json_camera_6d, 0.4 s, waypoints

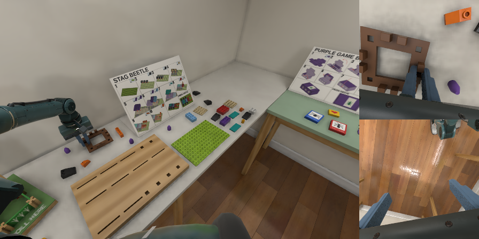R 439 198 234, 0 74 67, -96 -18 20, 110. L -435 106 727, 0 75 66, -76 43 -49, 11. Base. Camera 584, 0 -75 -66
{"right": {"position": [0.439, 0.198, 0.234], "rotation": [-0.267, 0.645, -0.716, -0.964, -0.181, 0.197], "gripper": 0.110}, "left": {"position": [-0.435, 0.106, 0.727], "rotation": [0.650, 0.501, -0.571, -0.760, 0.430, -0.488], "gripper": 0.011}, "base": [0.000, 0.000, 0.000]}

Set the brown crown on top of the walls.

{"right": {"position": [0.439, 0.198, 0.233], "rotation": [-0.267, 0.645, -0.716, -0.964, -0.181, 0.196], "gripper": 0.110}, "left": {"position": [-0.438, 0.036, 0.661], "rotation": [0.630, 0.514, -0.582, -0.776, 0.418, -0.472], "gripper": 0.000}, "base": [0.000, 0.000, 0.000]}
